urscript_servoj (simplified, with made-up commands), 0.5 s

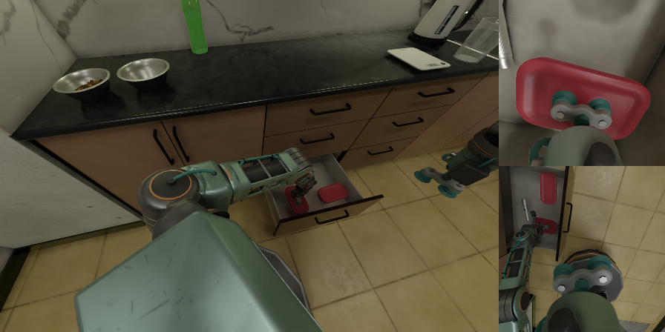R joints 139 5 54 86 63 -51 -12, 533 -63 774, 0 0 -100, 0 -100 0, 40. L joints 73 -7 -10 47 -8 -26 -13, 577 202 195, 0 0 -100, -44 -90 1, 0. Torso joints 304. Camera 97 56 1096, 38 45 -81, 77 -64 0
right: servoj([2.4291, 0.0798, 0.9368, 1.5043, 1.0977, -0.8869, -0.2115])
right: rq_move(0)
left: servoj([1.2710, -0.1225, -0.1670, 0.8117, -0.1431, -0.4587, -0.2235])
left: rq_move(255)
set_torso([0.304])

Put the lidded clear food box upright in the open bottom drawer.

right: servoj([2.4275, 0.0786, 0.9358, 1.5026, 1.0973, -0.8869, -0.2121])
left: servoj([1.2180, -0.1144, -0.1663, 0.7309, -0.1377, -0.4864, -0.2244])
